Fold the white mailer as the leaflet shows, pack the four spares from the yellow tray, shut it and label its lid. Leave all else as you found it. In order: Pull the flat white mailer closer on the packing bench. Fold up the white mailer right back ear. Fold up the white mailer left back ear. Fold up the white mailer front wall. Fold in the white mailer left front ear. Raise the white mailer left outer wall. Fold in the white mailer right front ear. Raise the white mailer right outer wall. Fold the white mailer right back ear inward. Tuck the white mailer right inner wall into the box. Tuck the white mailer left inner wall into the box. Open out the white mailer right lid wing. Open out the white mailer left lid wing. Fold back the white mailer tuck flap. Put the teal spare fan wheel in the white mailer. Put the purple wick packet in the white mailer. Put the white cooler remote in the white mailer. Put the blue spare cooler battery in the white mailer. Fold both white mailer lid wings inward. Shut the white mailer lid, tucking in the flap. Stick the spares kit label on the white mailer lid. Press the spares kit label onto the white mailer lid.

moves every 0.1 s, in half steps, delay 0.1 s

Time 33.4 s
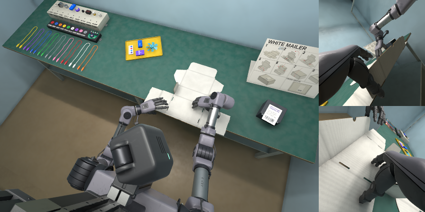C567 R544773353499600502410498544096t516488623i526605624m505606625r484606622l460602603e531722274 L476761353565574516428567482096t515512623i526395624m505393625r484393622l460398603e394752267

L543476547500522500500
Rm500489504 L555478529500524500500
L562482514500524500500
Rt499499500 L567488495500524502500
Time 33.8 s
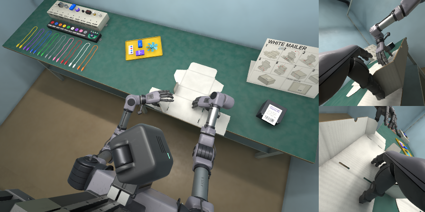C567 R544773353499600502410498544096t516488623i526605624m505606625r484606622l460602603e531722274 L486756362567574506426567493096t516514622i526395624m505393625r484393622l460398603e405749284

Rm500489504 L564494480499524504500t499497501
L559502464501526506500
Rt500501500 L552508454502526509500
L538512449502528511500t500497501
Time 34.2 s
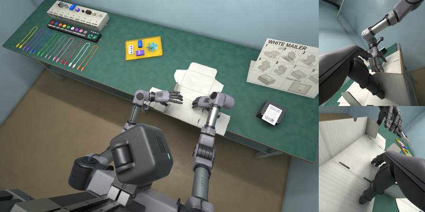C567 R544773353499600502410498544096t515487623i526605624m505607625r484606622l460602603e531722274 L499756357564576494424565508096t515514622i526395624m505393625r484393622l460398603e420746290

L528514443500532508500t500496501
L516516440500534508500
L506518446501528506500t501497501
L494504488500502500500
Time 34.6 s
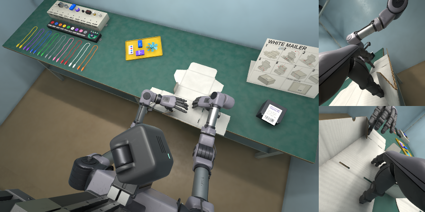C567 R544773353499600502410498543096t515488623i526605624m505607625r484606622l460602603e531722274 L505758346557580482424560526096t514511623i526395624m505393625r484393622l460398603e430744290

L482492535497478495500
L469486563497466493500t502500500
Rm500487503 L459486564498464491500
L438490557498464489500t501502499
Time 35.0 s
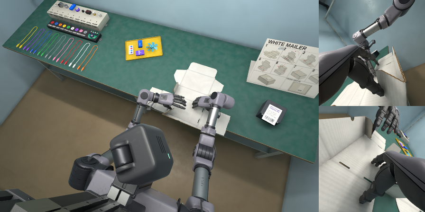C567 R544773353499600502410498544096t515488623i526605624m505607625r484606622l460602603e532722274 L501756354561578489423562514096t515510624i526395624m505393625r484393622l460398603e426745290

L417496549498470489500
L403500539500478490500t499502500
L397500530500484492500
L392502524500488492500
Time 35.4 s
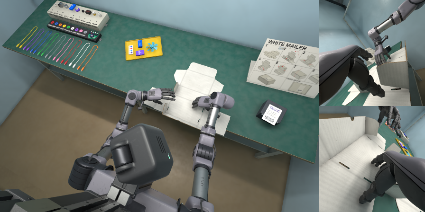C567 R544773353499600502410498544096t515488623i526605624m505606625r484606622l460602603e531722274 L484755365568573502427568499096t515512623i526395624m505393625r484393622l460398603e408746291

L390504522500492492500
L394506525500494492500
L396510525500496492500
Rm500489504 L395516527500500490500
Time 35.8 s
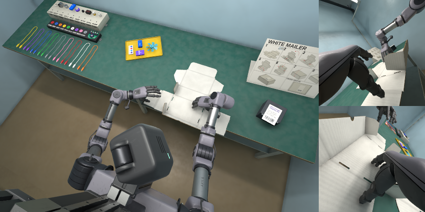C567 R544773353499600502410498544096t515488623i526605624m505606625r484606622l460602603e531722274 L462755370572569506431572495096t515512623i526395624m505393625r484393622l460398603e386741293

L404524525500500490500
L433546515500500492500
L470566503
L525558491
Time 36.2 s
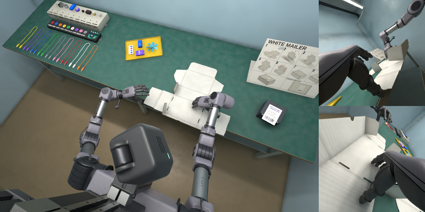C567 R544773353499600502410498544096t515488623i526605624m505606625r484606622l460602603e531722274 L445762375576564506436577495096t515512623i526395624m505393625r484393622l460398603e375734296

L559536485500500500500
L550516489
hold
L498502498
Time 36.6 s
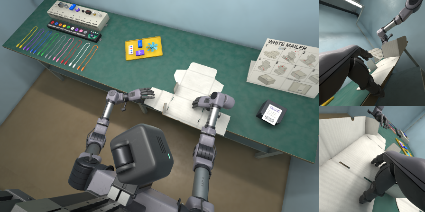C567 R544773353499600502410498544096t515488623i526605624m505607625r484606622l460602603e531722274 L454768374577564506436577495096t515513623i526395624m505393625r484393622l460398603e383738296

L497502495
hold
hold
hold
L508466494
